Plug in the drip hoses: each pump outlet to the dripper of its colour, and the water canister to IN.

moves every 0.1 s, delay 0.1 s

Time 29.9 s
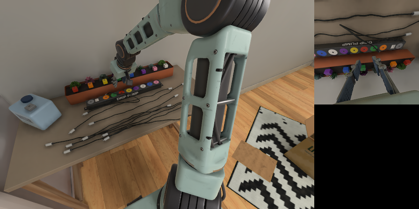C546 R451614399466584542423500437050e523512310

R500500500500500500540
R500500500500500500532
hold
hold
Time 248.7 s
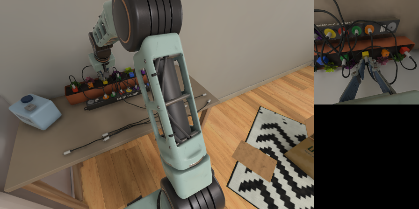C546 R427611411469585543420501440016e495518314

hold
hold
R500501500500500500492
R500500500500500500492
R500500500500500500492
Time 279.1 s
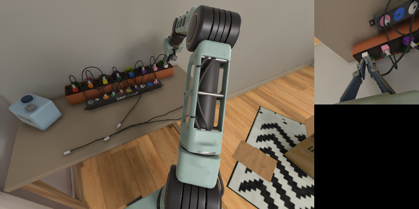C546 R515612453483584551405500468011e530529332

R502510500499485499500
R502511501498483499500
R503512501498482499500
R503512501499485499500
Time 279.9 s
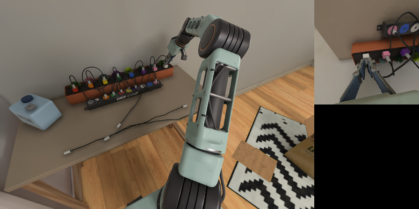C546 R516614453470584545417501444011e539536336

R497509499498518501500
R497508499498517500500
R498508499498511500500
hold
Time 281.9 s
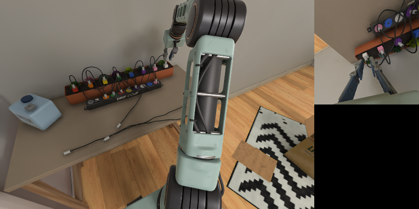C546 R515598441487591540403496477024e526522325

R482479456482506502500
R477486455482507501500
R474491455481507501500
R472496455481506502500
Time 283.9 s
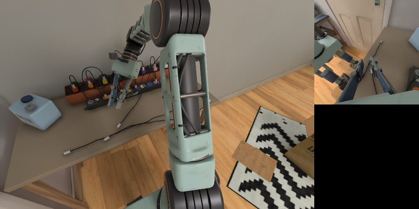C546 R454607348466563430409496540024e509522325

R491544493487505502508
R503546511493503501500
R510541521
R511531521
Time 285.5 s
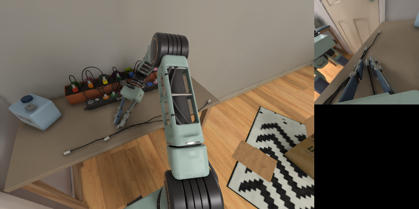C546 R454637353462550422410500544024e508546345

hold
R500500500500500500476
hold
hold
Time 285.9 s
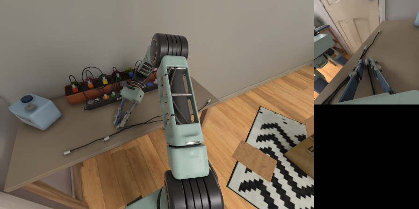C546 R454638353462550422410500544020e508546345

hold
hold
hold
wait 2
R501493501503499501500
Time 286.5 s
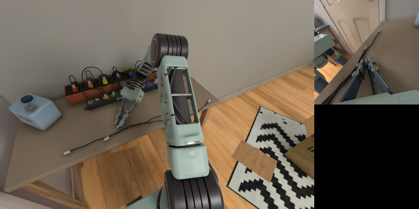C546 R454638353462550422410500544011e508546345

R502485502507498503500
R504483503512496504500
R505486503515495505500
R506488504516494505500
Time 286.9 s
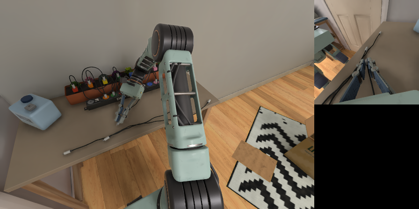C546 R456632354462558428409490540011e509539341

R507489506517494505500
R507490507517494505500
R508490507517495506500
R508492507517495505500
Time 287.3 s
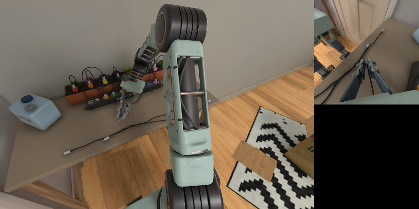C546 R458628357462572442407474527011e512528331

R509493508518495505500
R509494508518495504500
R510494508517495504500
R510494509517494504500
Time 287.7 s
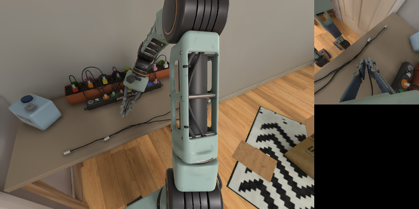C546 R462625360460583460408461511011e515518320

R510495509518494504500
R511496509518495503500
R511496510518495503500
R511497511517495503500
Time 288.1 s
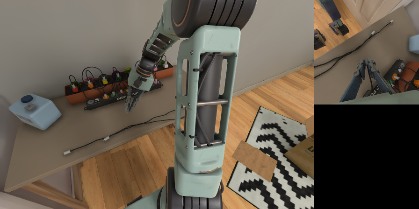C546 R467623364458589481411456492011e518512309

R511498511517495502500
R512498512518495502500
R513498512518494501500
R514498513518494501500
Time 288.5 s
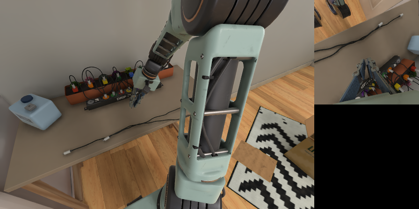C546 R472622369455589501414457473011e520507300

R514499515518494501500
R515500517517494500500
R515500519517493498500
R516500521517492497500
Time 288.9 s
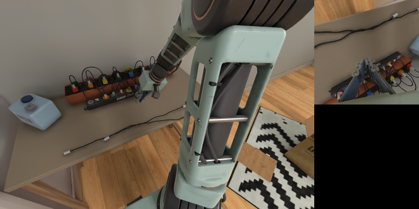C546 R479622376454586521417466455011e522506294

R518500524516491496500
R518501528514489495500
R516501534513488493500
R512501538510487492500
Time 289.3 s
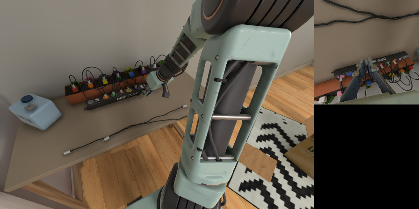C546 R486622388455583533424484437011e525506296

R507501541507486492500
R497501542505487493500
R488501542503489495500
R483501537502494497500
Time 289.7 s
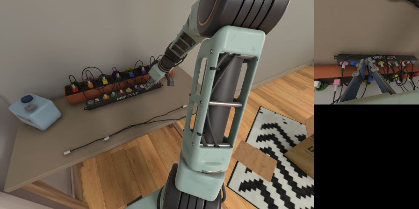C546 R487623406457585532438498421011e528512309

R483501529
R489500515
hold
R500499500500500501500
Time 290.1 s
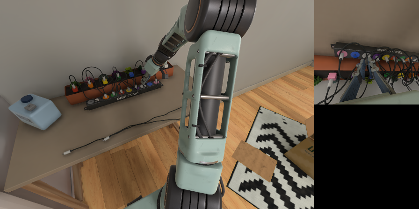C546 R482623416458585531441501419011e525518319

hold
hold
R500501503
R501502505501500501500
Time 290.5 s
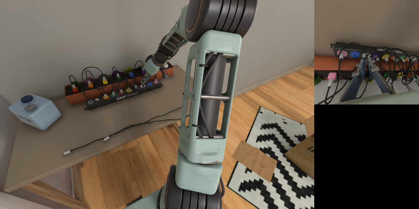C546 R482623416457585531441500419011e526518320

R501505504
R501506502
R499505500
R499504498
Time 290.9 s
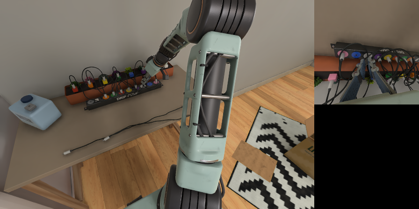C546 R482625418456584532441500419011e527519321

hold
hold
hold
R499501497
R498501495
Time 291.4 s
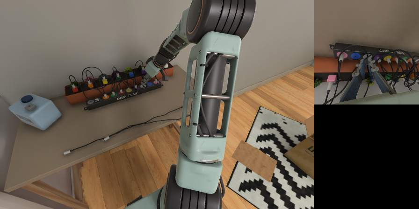C546 R482626417457584532441500419011e527520321

R499501495
R500501496
hold
R500500499
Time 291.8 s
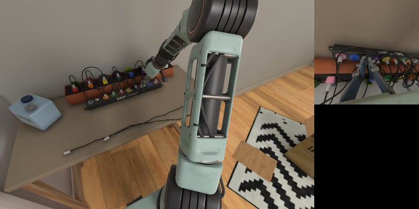C546 R482626415457584532441500419011e527519320

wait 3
R500501500
R501502500
R501503500
R500503500
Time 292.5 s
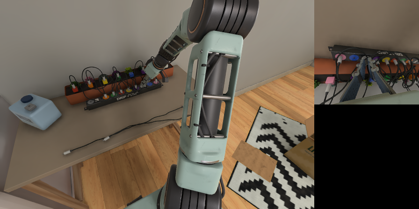C546 R482627415456584532441500419011e527519320

hold
hold
R499503500499504499500
R499503499499508499500
R498505499499511499500
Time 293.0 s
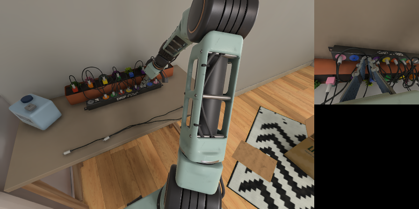C546 R482627415457584533439500421011e526519320

R498507498499513499500
R498509497498515499500
R498510497498516500500
R497510497497517500500
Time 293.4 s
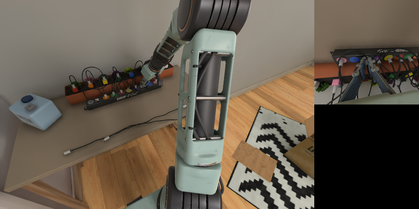C546 R481628415466585541425501434011e520516317

R497510497497518500500
R496511497497518500500
R496511497498516500500
R498511498498503500500
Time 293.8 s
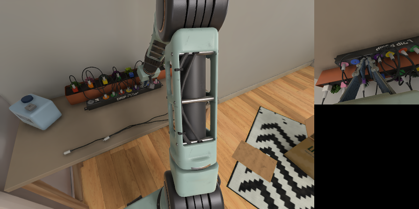C546 R480628415478585548410501457011e510514313

R500511499497489500500
R502511500497482500500
R502511500498482499500
R501510499498489499500
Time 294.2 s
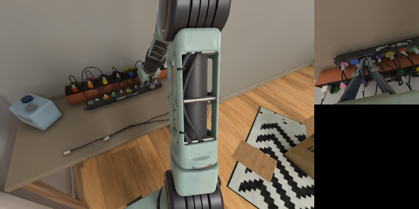C546 R480628415473585546414500449011e514515315

hold
R500510498498499498500
hold
R500510498498499499500
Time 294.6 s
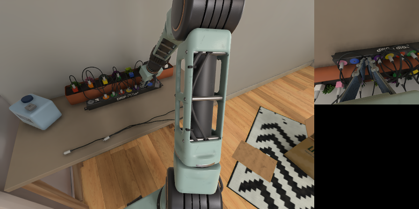C546 R481628415469585543419501441011e518515316

hold
hold
R500505499499500500500
R499500500499500500510
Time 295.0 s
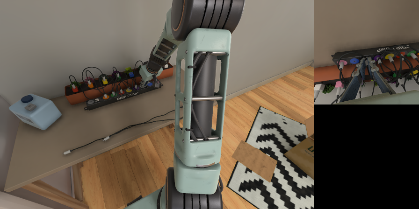C546 R481628415469585543419501441011e518515316

R499499500499500499505
hold
R500500500500500500500
R500499501
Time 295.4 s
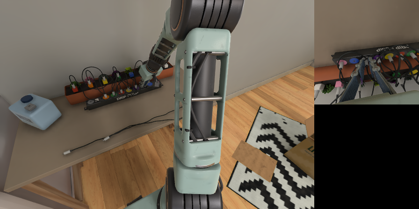C546 R481628414470585543419501441016e518515315

R496491505
R493483509
R495486507
hold
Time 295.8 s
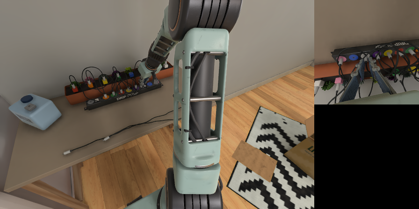C546 R479624416469585543419500441016e516515315

hold
R500500500500500500484
hold
hold
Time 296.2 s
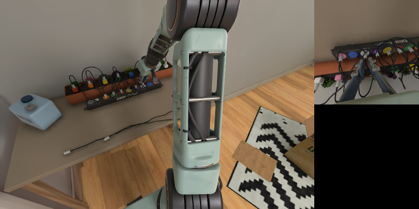C546 R479623417469585543419501441013e516515315

hold
R499501500
R499503500
R500507500499500499500
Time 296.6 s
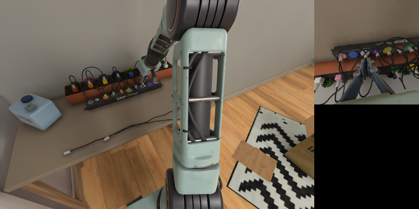C546 R479623417469585543419501441005e516515315

R500510499
R500513499498501499500
R500513499498507500500
R499513499498512500500
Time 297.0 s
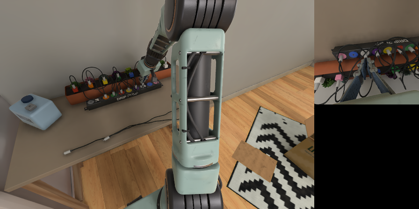C546 R479623418471585543418501443005e515515316

R499512498498509499500
hold
R500511498498501500500
hold
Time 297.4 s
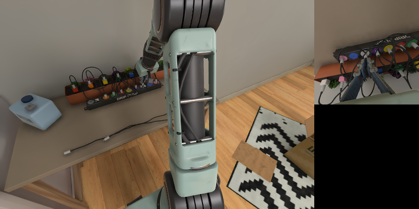C546 R479623418476585546412501452005e510514314

hold
R500505499
R500500500
R499499500
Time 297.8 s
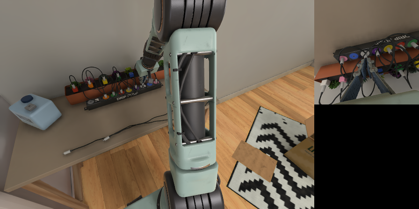C546 R479623417476586546412501452005e511514313

R499498500
R499498500501500500500
hold
hold
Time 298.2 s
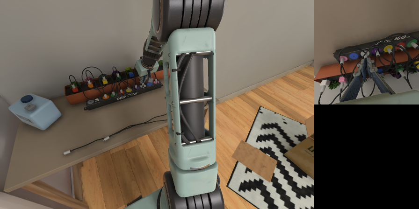C546 R479623417476586545412501452005e510514313

R500498500500500500516
hold
R500499500
hold
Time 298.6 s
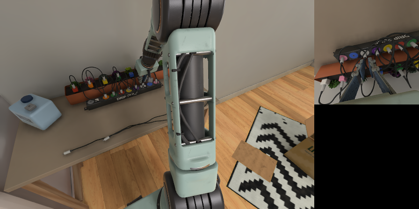C546 R479623417476586546412501452019e510514313

R501500499
R503495494
R506490488
R511489480
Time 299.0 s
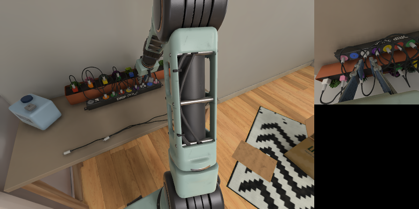C546 R480621415476586546412501452022e510513312

R512492476
R508496484
R503499495
hold
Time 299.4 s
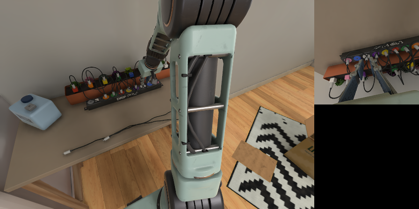C546 R483618408476586546412501452022e513509304

hold
R500500501500500500503
hold
R500499499
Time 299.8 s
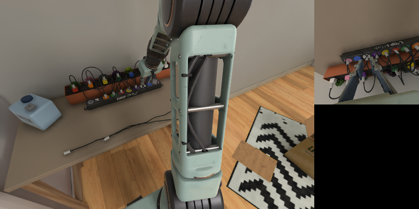C546 R483618408476586546412501452025e513509304

R503489493
R505478487498501501500
R505470481493505502500
R501470477488509503500
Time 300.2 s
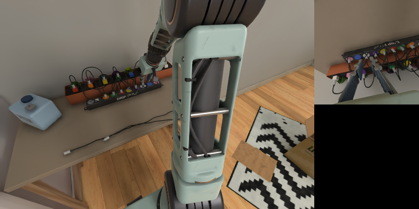C546 R485612404476587544411499454025e514507299

R495473473485510503500
R489478469484511504500
R482485468484511504500
R478491467485511504500
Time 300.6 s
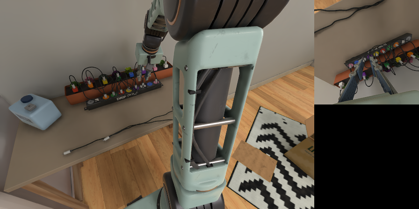C546 R481600390477594526405484472025e513504290

R475496469485510504500
R473497469485510504500
R473501470485510504500
R472502469484510504500
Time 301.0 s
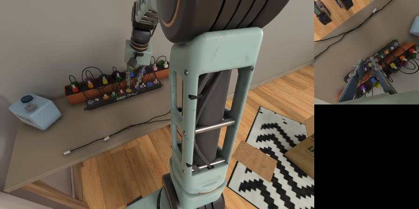C546 R471598378475596511404476490025e512504289

R473503471485510504500
R473504472485510504500
R473505472485510504500
R472506472485510504500
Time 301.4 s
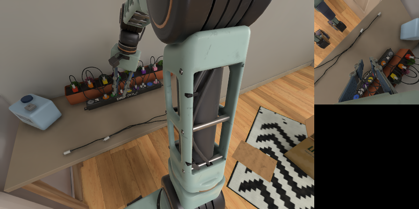C546 R457600364469595492406470514025e509505291

R472507471485510505500
R472508472485511505500
R473509473485511504500
R472510472485510504500
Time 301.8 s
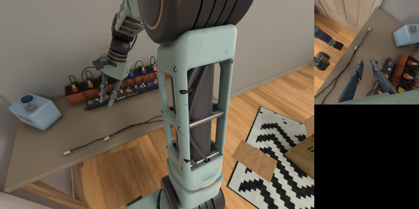C546 R446603353461590478411470534025e507506293

R472511473486510504500
R473512473485510504500
R473513473485510505500
R473514473486510505500
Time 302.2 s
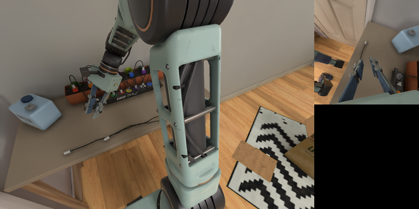C546 R432608339451579464421476556025e504508297

R474515474486510504500
R474517474485511504500
R474520474485511504500
R475521476486510504507
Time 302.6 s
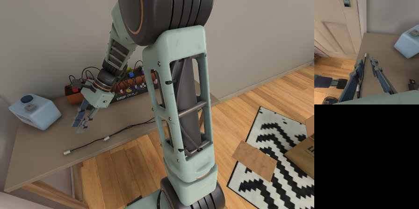C546 R422615329441569457431484570025e501510301

R476525477486510504500
R479528480486510504500
R484528485489508503500
R489525490493505502500
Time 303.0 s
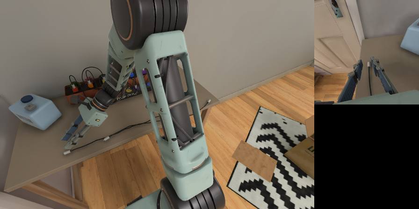C546 R411628319431555454444498583032e495517313

R494514495497503501500
hold
hold
R498507500500506501492
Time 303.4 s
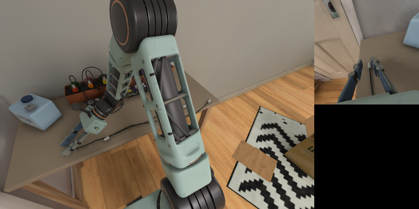C546 R410631318429553454446500584032e494520316

R496514500500512502500
R498515500500509501500
R500513500
R500509500
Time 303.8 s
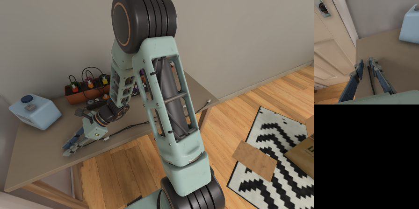C546 R409637318423552463456500590024e494521318

R500506500
hold
hold
R500502500500500500476
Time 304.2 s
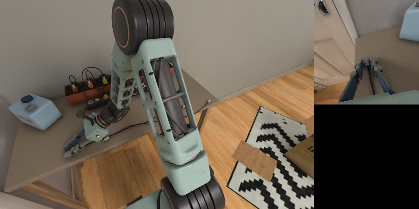C546 R409638318423552462456500590024e493523320

hold
hold
hold
hold
